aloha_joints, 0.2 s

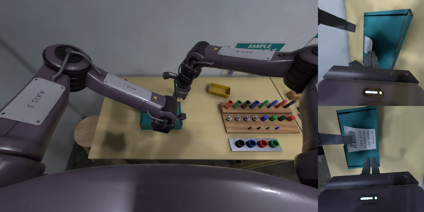R joints 90 29 -108 85 -60 9 57, 526 -79 958, 0 24 -97, 100 0 0, 5. L joints 86 3 -119 103 -71 -51 104, 459 -11 936, 65 1 -76, -76 0 -65, 0. Torso joints 833. Base. Head 0 58. Camera 125 -2 1529, 53 0 -85, 0 -100 0
[1.502, 0.055, -2.079, 1.797, -1.242, -0.884, 1.809, 0.00, 1.564, 0.501, -1.889, 1.477, -1.044, 0.154, 1.001, 0.04, 0.833, 0.000, 0.000, 0.000, 0.001, 1.013]

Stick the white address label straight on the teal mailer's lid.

[1.458, 0.008, -2.133, 1.772, -1.246, -0.957, 1.868, 0.00, 1.508, 0.384, -1.887, 1.391, -1.015, 0.125, 1.033, 0.07, 0.834, 0.000, 0.000, 0.000, 0.001, 1.013]
